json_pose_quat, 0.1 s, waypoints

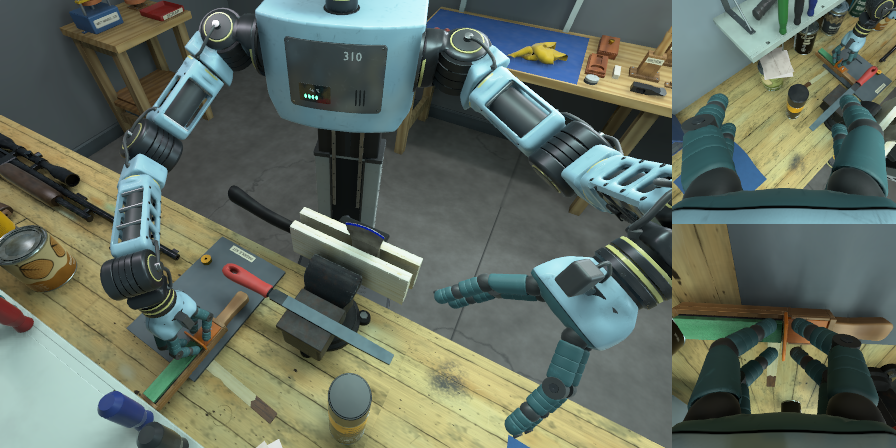R 571 -196 59, 5 15 -99, -96 28 0, 14, tips 19 -15 131, 19 16 131, -19 15 131, -19 -15 131. L 623 264 388, 36 -65 -67, -87 -49 0, 112, tips 19 66 131, 19 -66 131, -19 -66 131, -19 66 131. Base. Camera 782 142 753, -62 -13 -77, -20 98 0
{"right": {"position": [0.571, -0.196, 0.059], "rotation": [0.062, -0.597, 0.798, 0.045], "gripper": 0.014, "thumb": [0.019, -0.015, 0.131], "index": [0.019, 0.016, 0.131], "middle": [-0.019, 0.015, 0.131], "ring": [-0.019, -0.015, 0.131]}, "left": {"position": [0.623, 0.264, 0.388], "rotation": [0.206, 0.790, -0.460, 0.351], "gripper": 0.112, "thumb": [0.019, 0.066, 0.131], "index": [0.019, -0.066, 0.131], "middle": [-0.019, -0.066, 0.131], "ring": [-0.019, 0.066, 0.131]}, "base": [0.000, 0.000, 0.000]}

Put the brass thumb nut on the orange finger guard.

{"right": {"position": [0.566, -0.198, 0.077], "gripper": 0.022, "thumb": [0.019, -0.022, 0.131], "index": [0.019, 0.021, 0.131], "middle": [-0.019, 0.022, 0.131], "ring": [-0.019, -0.022, 0.131]}, "left": {"rotation": [0.206, 0.789, -0.459, 0.353]}}
